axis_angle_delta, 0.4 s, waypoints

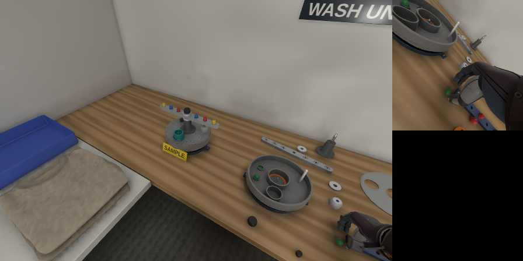R 479 -194 45, 0 0 -100, 99 17 0, 30, tips 12 18 105, 20 61 105, 5 61 105, -8 34 55, -18 33 50. Base. Camera 124 42 545, 66 41 -63, 52 -85 0

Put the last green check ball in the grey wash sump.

position: 0.0 0.0 -2.2; gripper: 3.0; thumb: 0.0 0.0 0.0; index: 0.0 0.0 0.0; middle: 0.0 0.0 0.0; ring: 0.0 0.0 0.0; little: 0.0 0.0 0.0
base: 0.0 0.0 0.0
